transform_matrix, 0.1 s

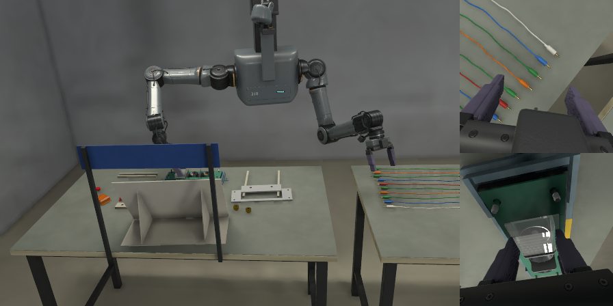R 250 -477 53, 6 42 -90, -99 15 1, 53. L 553 435 150, 39 15 -91, 34 -94 0, 94. Base. Camera 2117 -220 958, -91 0 -40, 3 100 -7
right matrix: -0.136 -0.989 0.057 0.250 -0.894 0.147 0.423 -0.477 -0.427 0.007 -0.904 0.053; gripper: 0.053
left matrix: 0.852 0.344 0.394 0.553 0.312 -0.939 0.146 0.435 0.420 -0.001 -0.908 0.150; gripper: 0.094
base: 0.000 0.000 0.000

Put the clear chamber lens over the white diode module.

right matrix: -0.144 -0.988 0.060 0.250 -0.893 0.156 0.422 -0.477 -0.427 0.007 -0.904 0.051; gripper: 0.067
